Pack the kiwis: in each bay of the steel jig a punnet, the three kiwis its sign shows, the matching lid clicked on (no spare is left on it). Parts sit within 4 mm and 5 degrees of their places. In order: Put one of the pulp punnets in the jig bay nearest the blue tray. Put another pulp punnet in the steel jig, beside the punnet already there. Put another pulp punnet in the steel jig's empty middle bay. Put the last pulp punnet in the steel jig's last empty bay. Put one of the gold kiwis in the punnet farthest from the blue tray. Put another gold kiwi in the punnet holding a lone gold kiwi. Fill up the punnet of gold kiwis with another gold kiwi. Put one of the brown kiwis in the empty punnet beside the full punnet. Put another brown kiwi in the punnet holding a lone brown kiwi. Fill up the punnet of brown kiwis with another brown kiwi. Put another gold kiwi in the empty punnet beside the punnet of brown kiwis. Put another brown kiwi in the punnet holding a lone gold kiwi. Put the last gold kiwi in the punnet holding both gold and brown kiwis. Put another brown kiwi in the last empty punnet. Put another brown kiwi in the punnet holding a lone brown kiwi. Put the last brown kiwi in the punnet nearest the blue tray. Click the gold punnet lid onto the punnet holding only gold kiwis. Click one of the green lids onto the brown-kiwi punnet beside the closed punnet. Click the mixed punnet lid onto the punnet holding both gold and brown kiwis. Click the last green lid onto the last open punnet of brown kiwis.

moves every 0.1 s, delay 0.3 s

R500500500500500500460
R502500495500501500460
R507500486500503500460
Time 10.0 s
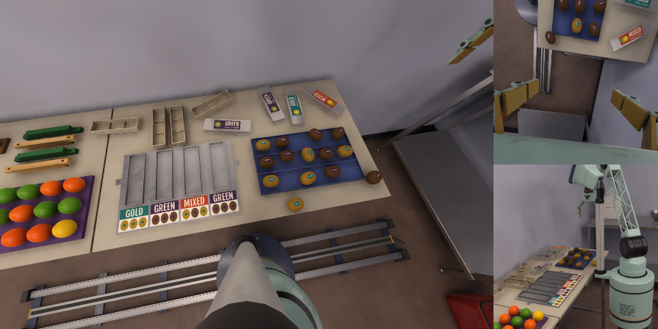C568 R653583337500600500483500599176e581458253 E580568

R513500472500507500460
R519500460500510500460
R522500453500511500460
R523502451500512500460
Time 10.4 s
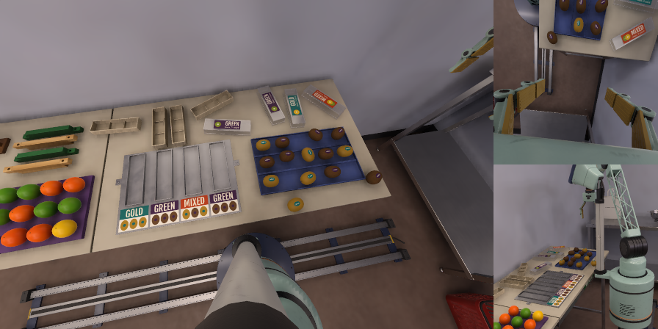C568 R655583333500600500486500599146e581457251 E580568

R523503451499512500460
R524502450499512500460
R523503451499512500473
R523503451498512499500
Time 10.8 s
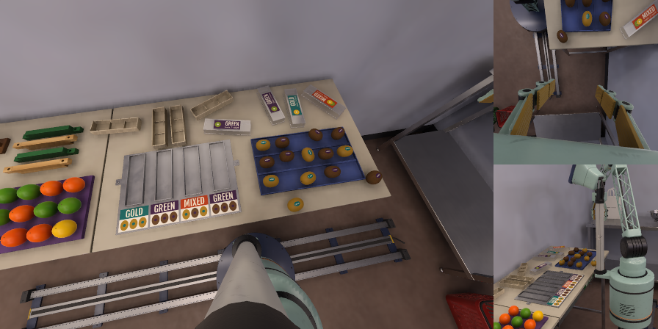C568 R664583315500600501502499600109e583453240 E580568

R523504451498511499500
R524505451498512500500
R524507450498512500500
R523508452498512499500
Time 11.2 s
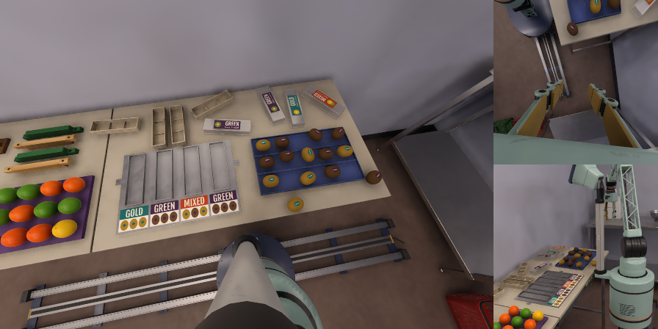C568 R675585290500600502522499597067e586451230 E580568

R523508452498512499500
R523509451498511499500
R523511451498511499500
R523511452498512499500
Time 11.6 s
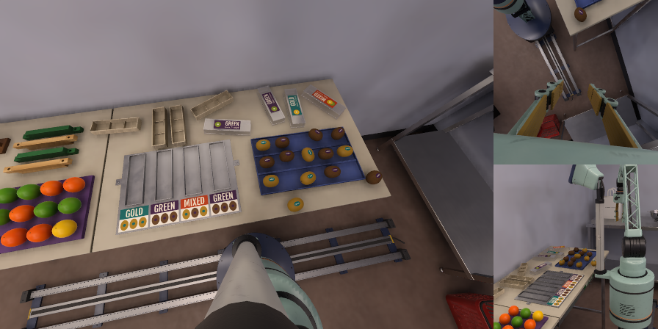C568 R684587271499600502538499593067e591450221 E580568

R524512453498512499500
R523514453498512499500
R523515453499512499500
R523517453499512499500
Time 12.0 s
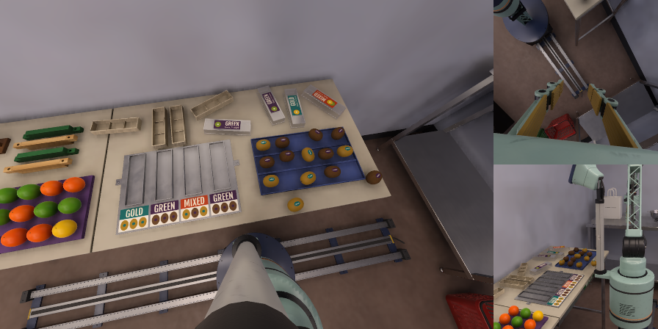C568 R694592250499600501554499584067e597451212 E580568

R522519454498512499500
R522521456498512499500
R520521459498511499500
R518521463498509499500
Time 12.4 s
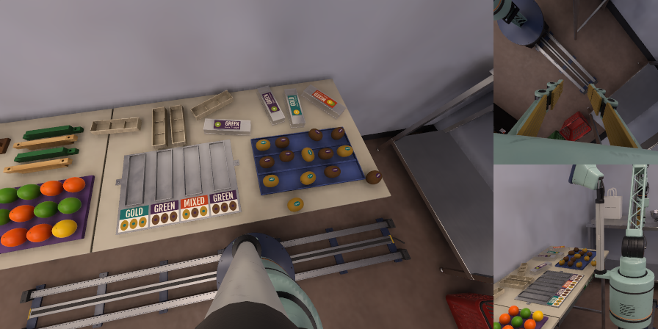C568 R704599228499600502569499573067e605455204 E580568

R514517472498507499500
R510513482498505499500
R505507491499503498500
R502503497
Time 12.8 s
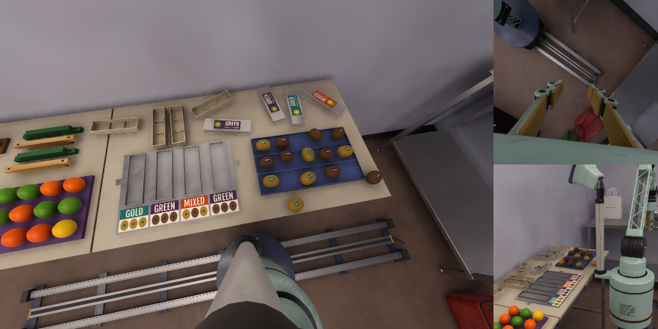C568 R713609208499600501581500559067e614460196 E580568

R500499500499500499500
hold
hold
hold
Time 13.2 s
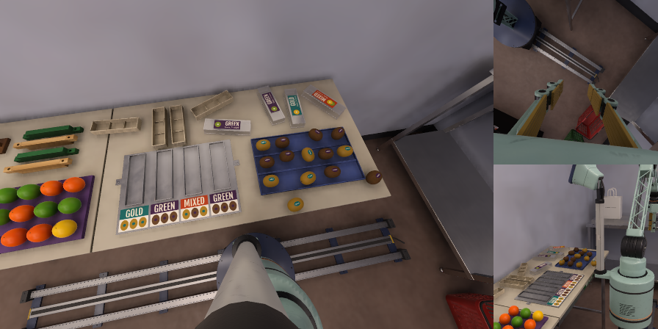C568 R715611205500600501583500556067e617462194 E580568

hold
B500500504
B499500510
B498500517
B497500524
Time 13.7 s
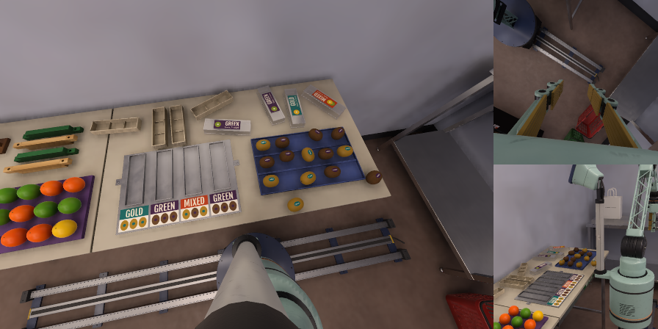C568 R715611205500600500583500556067e617461194 E580568

B497500530
B496500536
B495500543
B495501549
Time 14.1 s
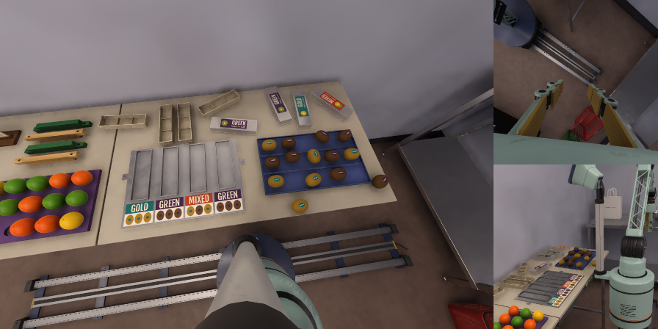C568 R715611205500600500583500556067e617461194 E580568

B494501553
B493501558
B492502563
B492502568
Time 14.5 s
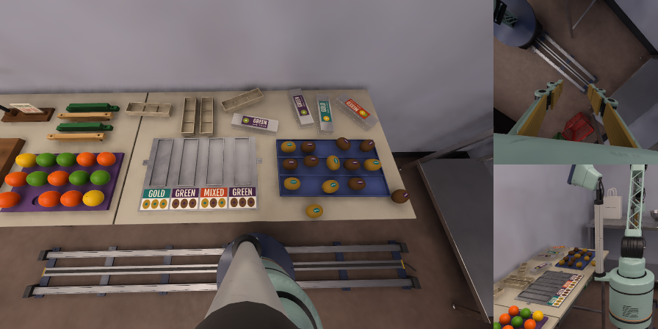C568 R715611205500600500583500556067e617462195 E580568

B491503571
B491504574
B491504578
B490505580
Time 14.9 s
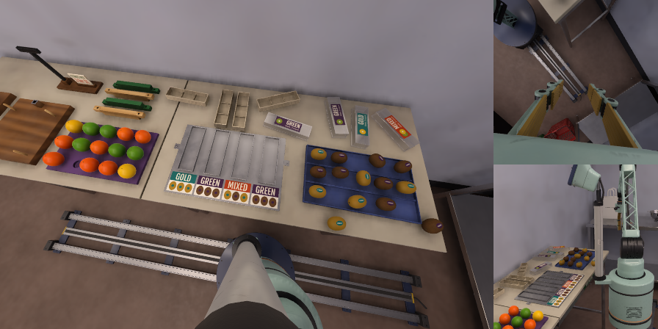C568 R715611205500600500583500556067e617462195 E580568

B490506581
B490507582
B491507583
B492507584
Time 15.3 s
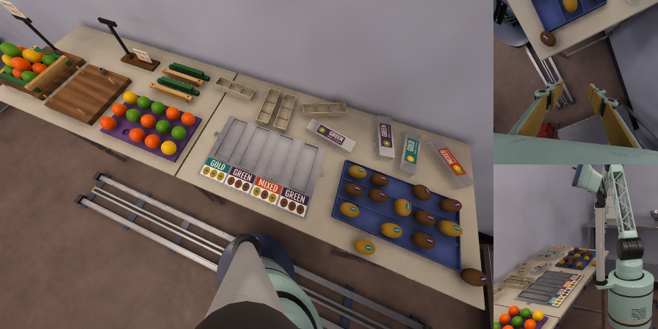C568 R715611205500600499583501556067e617462195 E580568

B492508583
B492509582
B493509580
B495509578
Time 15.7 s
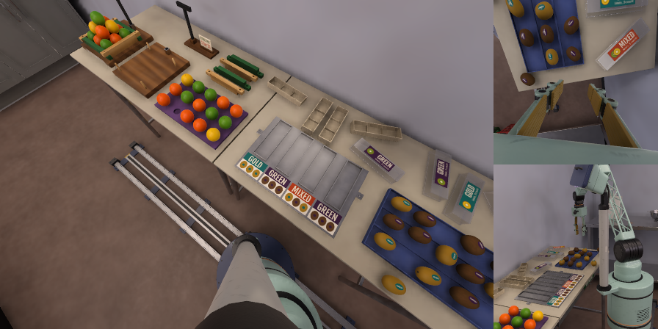C568 R715611205500600499583501556067e617462195 E580568

B496509575
B495508572
B496508569
B498507565
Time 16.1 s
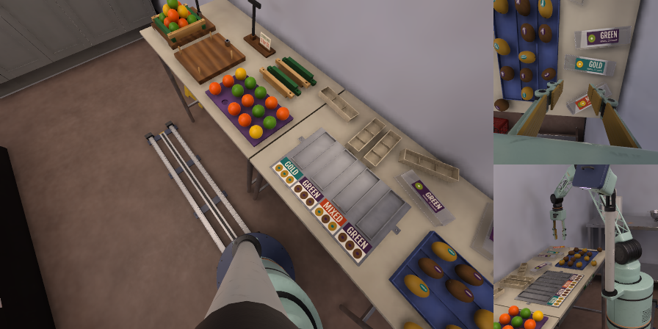C568 R715611205500600499583501556067e617462195 E580568

R500501500 B498507560
B498506555
B499506550
B500505545
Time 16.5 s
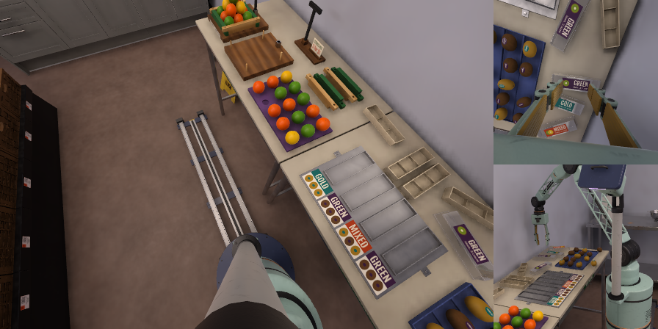C569 R715611205500600499583501556067e617462195 E580568

B499504539
B499503532
B500502526
B500502519
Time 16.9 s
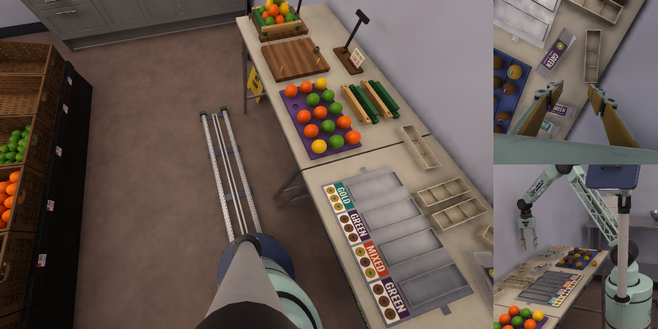C568 R715611205500600499583501556067e617461195 E580568

B500502513
hold
hold
hold
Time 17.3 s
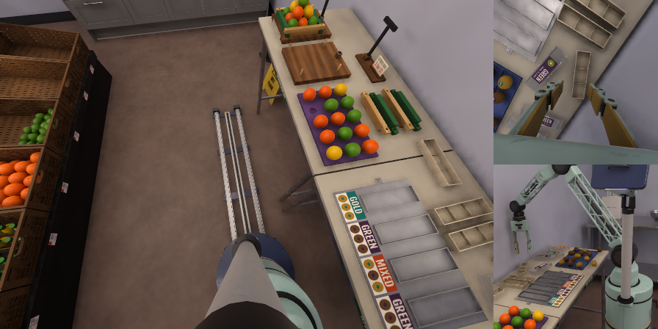C568 R715611205500600499583500556067e617461195 E580568

hold
hold
E497499
E484497
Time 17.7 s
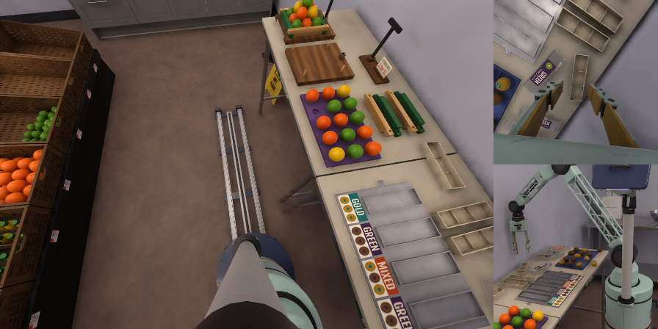C568 R715611205500600500583500556067e617461195 E580568

E462492
E434487
E406481
E381476
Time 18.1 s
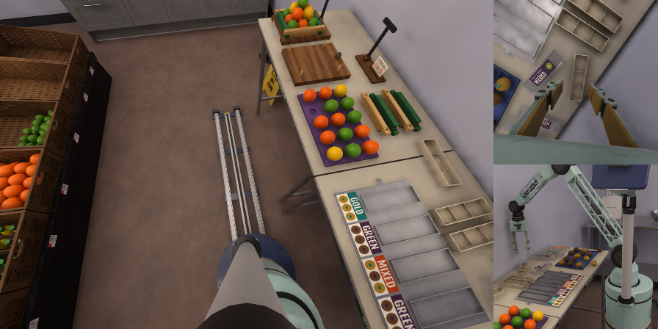C568 R715611209500600500582500558067e618461197 E579568

E360472
E344469
E335467
E332466
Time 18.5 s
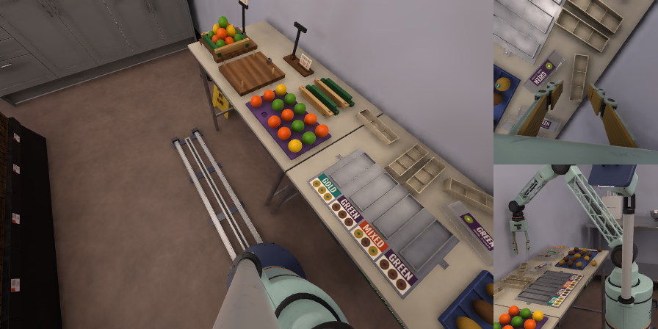C564 R711612284500600500556500583067e623463239 E558564

E335466
E346469
E362472
E384477
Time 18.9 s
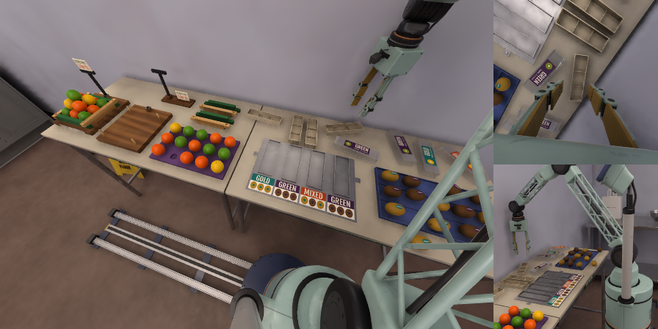C556 R628615405500600500490500599067e591465314 E518556

E410482
E441488
hold
hold
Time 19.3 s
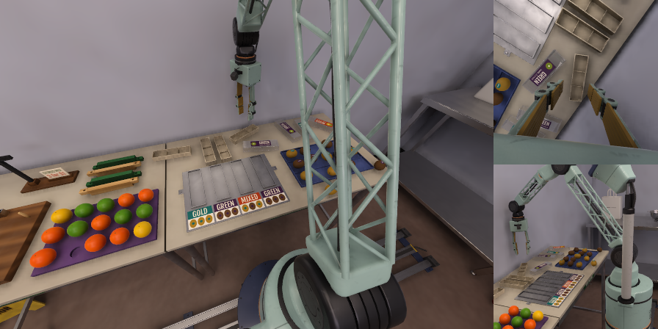C549 R500618445500600500433500574067e524468349 E482548

hold
hold
hold
hold
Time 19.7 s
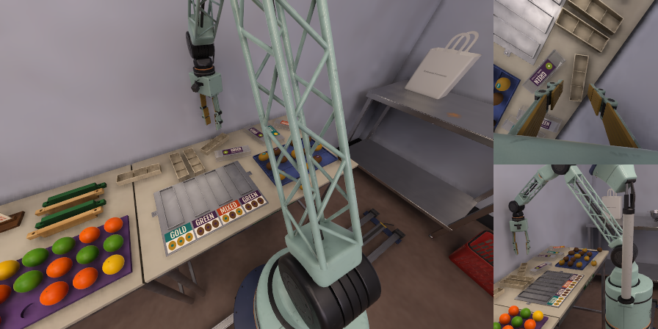C546 R457618440500600500419500559067e500469351 E470546

hold
R500505503
R501511506
R501518507
R501521505
R500519503500501500500
R500512501
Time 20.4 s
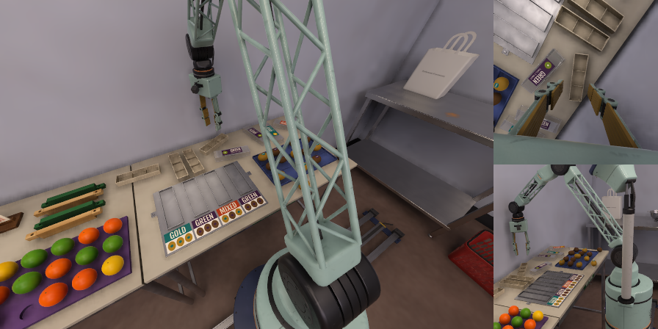C546 R456621441500600500419500559067e499470353 E470546

R500504500
hold
hold
hold
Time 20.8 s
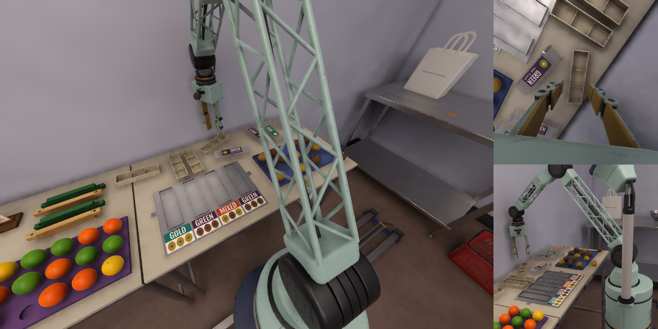C546 R456628442500600499420500559067e497474357 E470546

R497506498501499500500
R493515497
R493527498
R496536499
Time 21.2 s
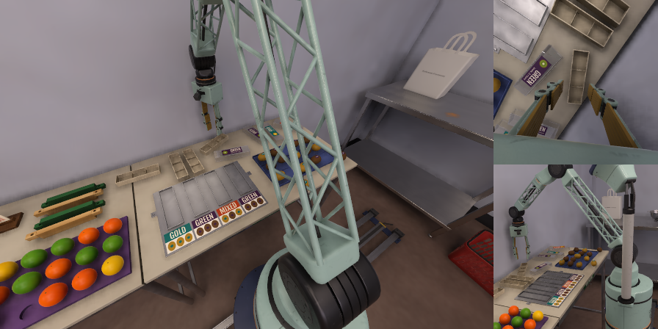C546 R456629442500600500419500559067e497474357 E470546

R498535499
R500528499
R500518500
R500511500
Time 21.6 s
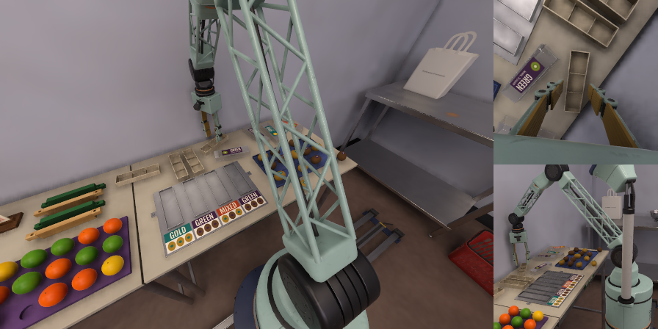C546 R454640441500600500419500559067e493478361 E470546

R500505500
hold
hold
R500500500500499500483
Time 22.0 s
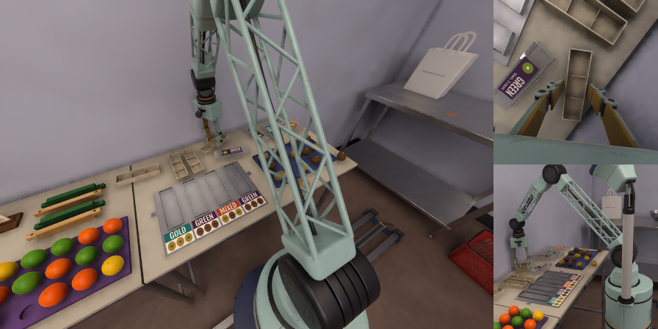C546 R454649441500600500419500559067e491482365 E470546

R500500500
hold
hold
hold
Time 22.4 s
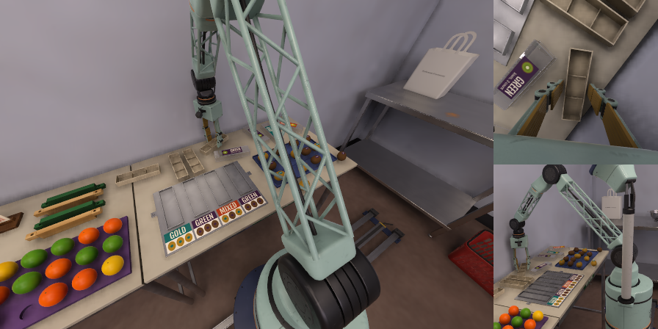C546 R454649441500600500419500558067e491482365 E470546

hold
R500500500500500500497
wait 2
R500491500
R501481499
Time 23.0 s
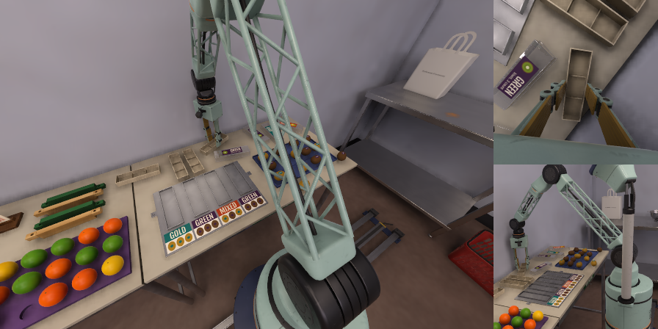C546 R454649441500600500419500558052e491482365 E470546

R504471492500496500500
R509469484499492500500
R514477474499488500500
R518489468500484499500
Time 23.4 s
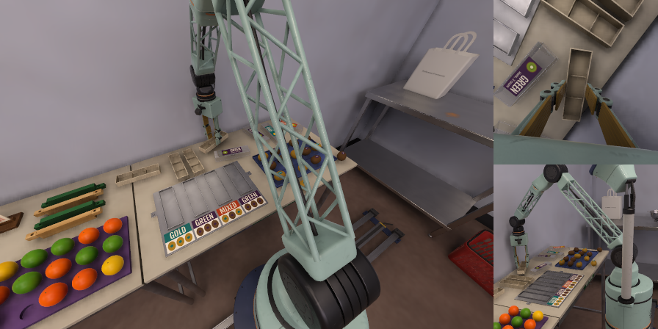C546 R454644441500600501418500557052e492480363 E470546

R519497465500483499500
R519498464499482499500
R520500465498482499500
R520500465498483499500
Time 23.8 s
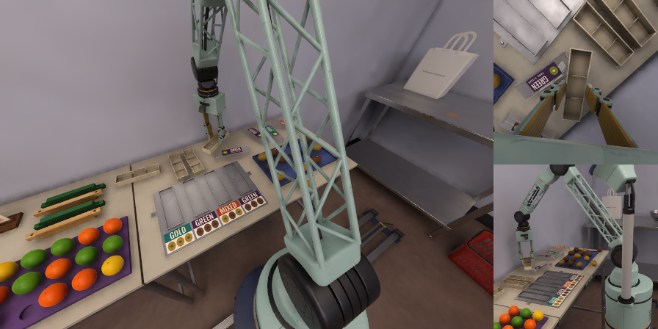C546 R460636431500600501409499542052e498470352 E470546

R519500466498483499500
R519500465498483499500
R519500465499483499500
R520500465499483499500
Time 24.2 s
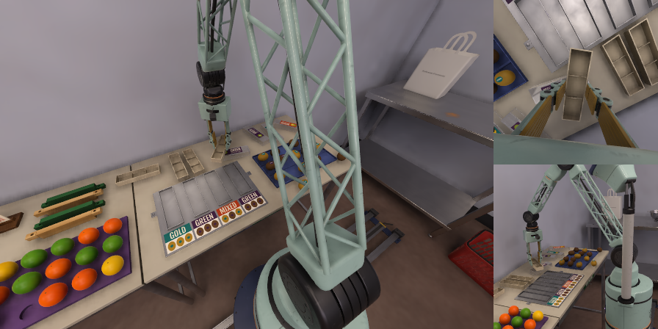C546 R469635413500600502401499513052e503463343 E470546

R519500466498482499500
R519501466498482499500
R519502465498483499500
R519504465498484499500
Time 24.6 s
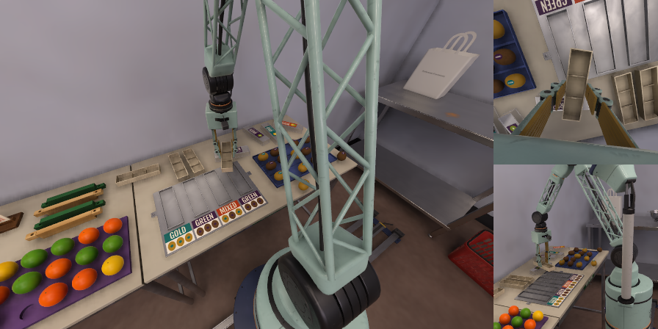C546 R478635398500600502401500486052e508457334 E470546

R517508470499485499500
R514512475499487499500
R509513484498492499500
R504511493
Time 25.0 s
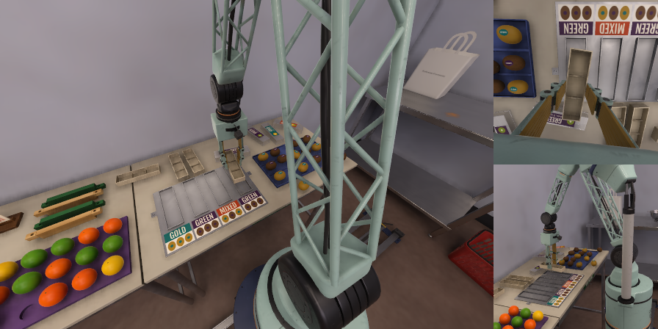C546 R485636384499600501407500463052e512452326 E470546

R501508499
R501504500499500500500
hold
hold
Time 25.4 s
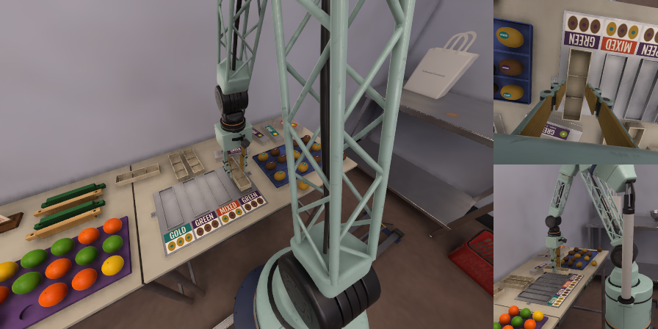C546 R489642377500600501413500451052e513452326 E470546

hold
hold
hold
hold
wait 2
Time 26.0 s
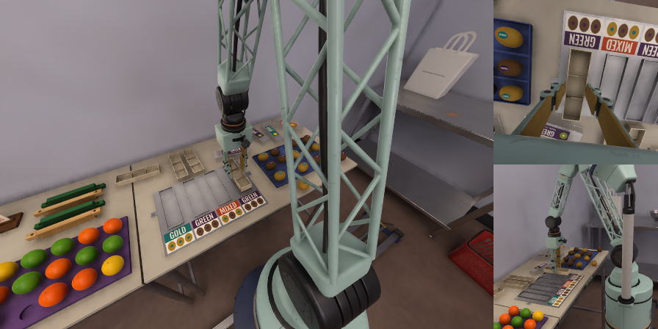C546 R490643377500600500413500451052e512453327 E470546

R499504499
R499509499500499500500
R500511500
R500510500
R500507500
R500505500500500500514
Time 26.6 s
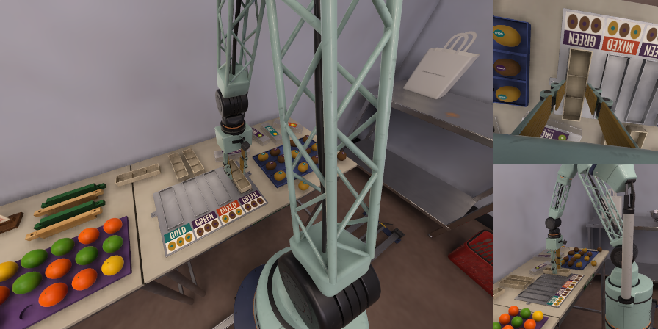C546 R489645376500600500413500451052e511454329 E470546

hold
hold
hold
R500500501
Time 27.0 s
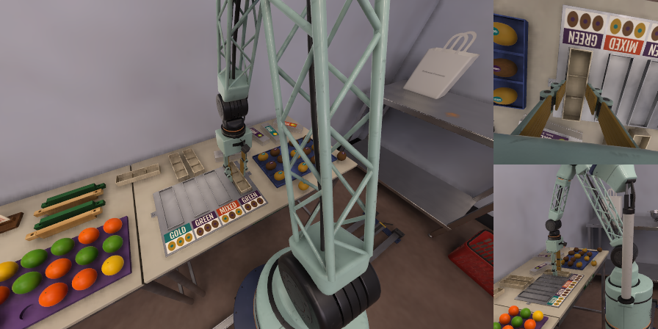C546 R489648376500600500413500450057e510456332 E470546

hold
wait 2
R500491500
R498481501
R487472505
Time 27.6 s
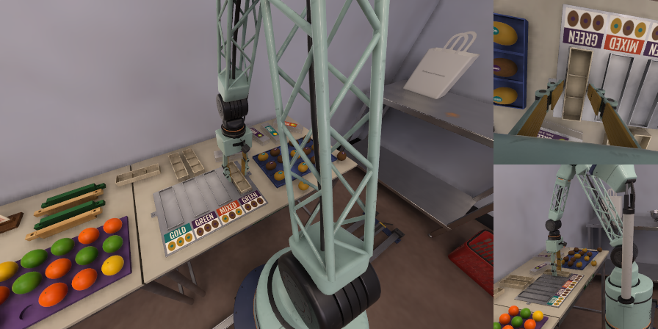C546 R489648377500600500413500450066e510456333 E470546

R472472513
R461479518500499499500
R454489521
R450496523500499501500
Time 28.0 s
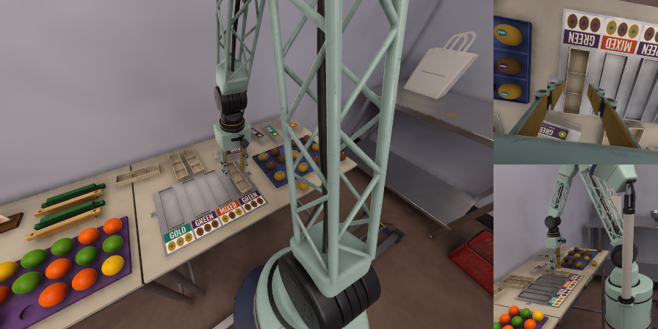C546 R488642377500600500413500450066e512453326 E470546

R450499523
R450500523500498502500
R450501523
R451502523
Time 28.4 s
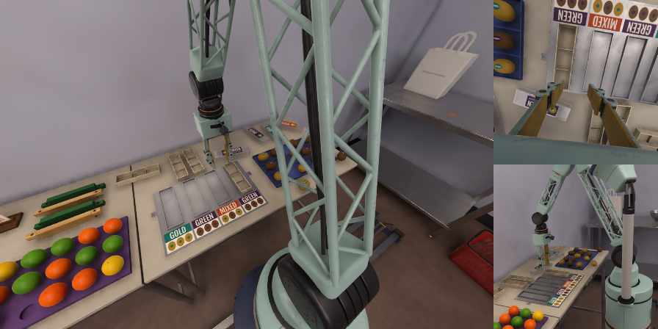C546 R468634386501600500414501450066e504455326 E470546

R452503522501499502500
R456506520
R463509517501499502500
R476511511
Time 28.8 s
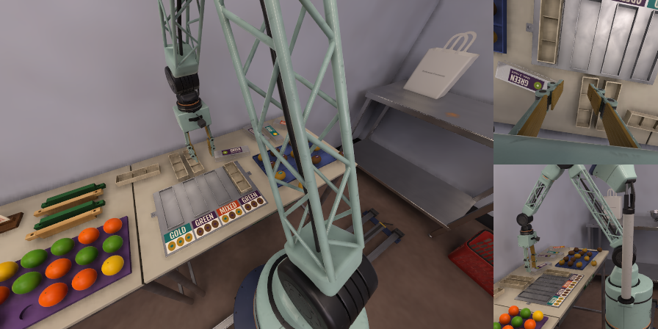C546 R447634397502600499415501448066e492461333 E470546

R488510505
R495507502
R498504501
hold
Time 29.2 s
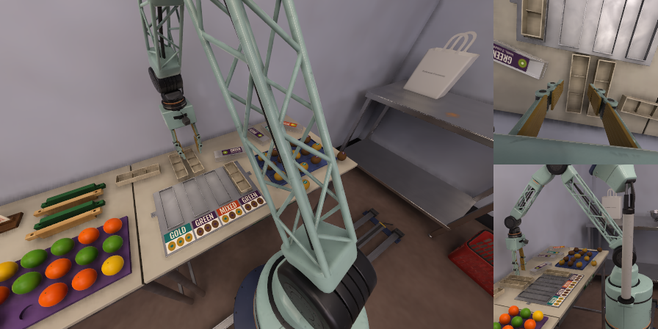C546 R432637404502600499415501447066e482468339 E470546

hold
R500507500
R500514500
R500520500
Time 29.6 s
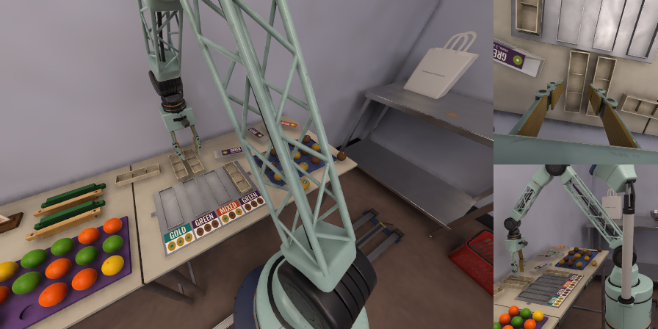C546 R430639404500600500415500447066e481469340 E470546

R500520500
R500517500
R500510500
R500503500
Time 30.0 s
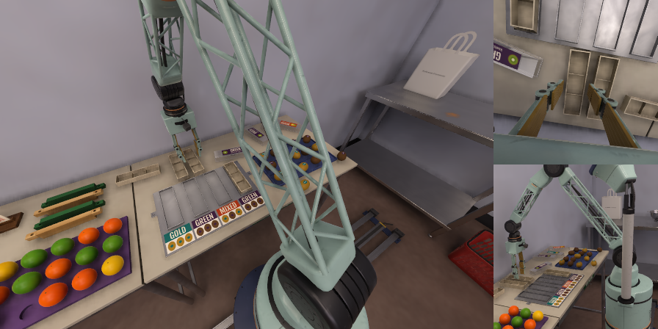C546 R430644404500600500415500447066e479472343 E470546

hold
hold
R500501500500500500484
hold
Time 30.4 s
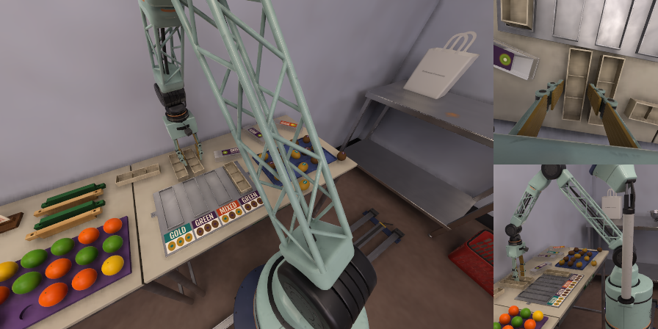C546 R430649404500600500415500447066e477474345 E470546

hold
hold
hold
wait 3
R500500500500500500497
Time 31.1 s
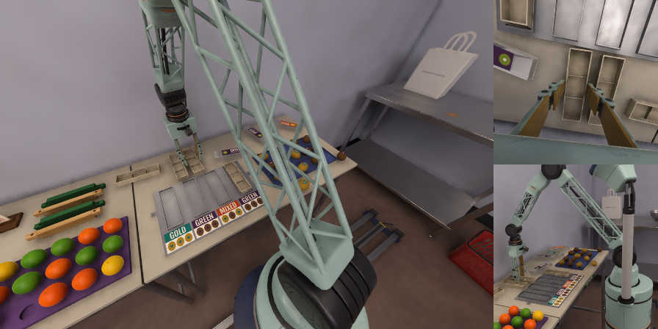C546 R430649404500600500415500447053e477474345 E470546

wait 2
R500492500
R500483499
R505472494
R511468488
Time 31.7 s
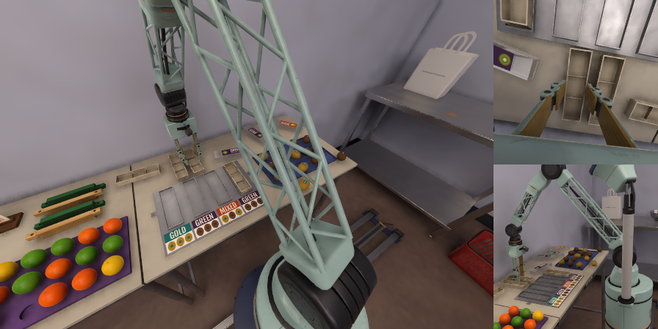C546 R430649404500600500415500447052e477474345 E470546

R521475477
R529488468499501499500
R533496464
R534499463499501499500
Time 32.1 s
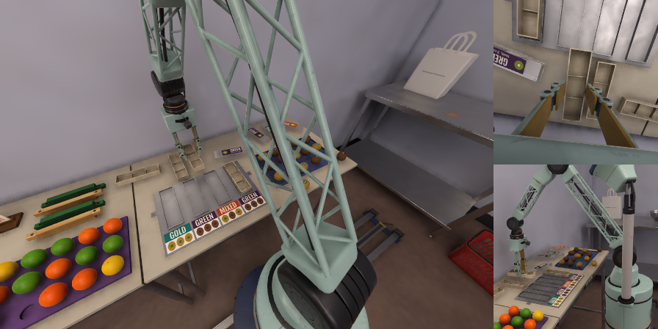C546 R432639402499600501415500447052e483467338 E470546

R533501463499502499500
R533501462
R533502463499501499500
R533505465498501499500
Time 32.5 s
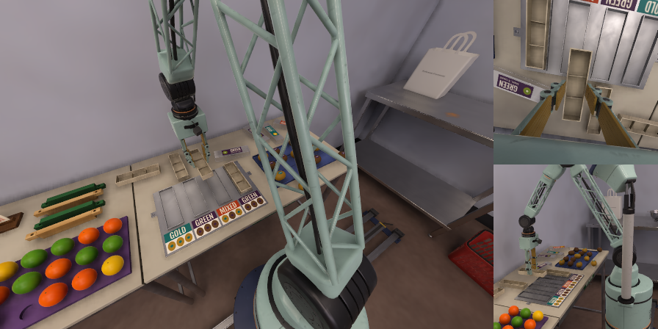C546 R448635385499600501414500448052e492459328 E470546

R528510470498501499500
R521513477
R511513487
R505511495
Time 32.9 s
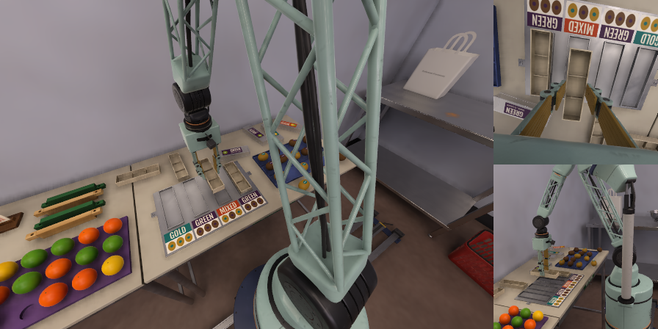C546 R460636370499600502413500450052e500452319 E470546

R501507499
R501503499499501499500
hold
hold
